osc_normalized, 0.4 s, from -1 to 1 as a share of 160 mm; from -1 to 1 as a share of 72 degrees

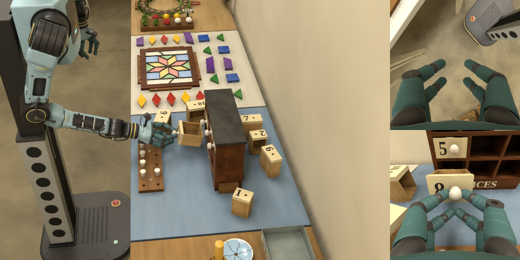R 425 -148 75, 96 -2 -27, -3 -100 -1, 15, tips 19 -15 131, 19 17 131, -19 7 128, -19 -7 128. L 90 424 135, 7 -7 -99, -72 -70 0, 30, tips 19 23 131, 19 -23 131, -19 -23 131, -19 23 131. Base. Camera 345 -1480 1215, 10 76 -64, 99 -13 0

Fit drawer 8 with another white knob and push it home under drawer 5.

[0.092, -0.005, -0.021, -0.001, -0.075, -0.001, 0.99, 0.000, 0.000, 0.000, 0.000, 0.000, 0.000, 0.000, 0.000, 0.000, 0.000, 0.000, 0.000, 0.004, -0.001, 0.000, 0.000, 0.000, 0.000, 0.45, 0.000, 0.000, 0.000, 0.000, 0.000, 0.000, 0.000, 0.000, 0.000, 0.000, 0.000, 0.000, 0.000, 0.000, 0.000]
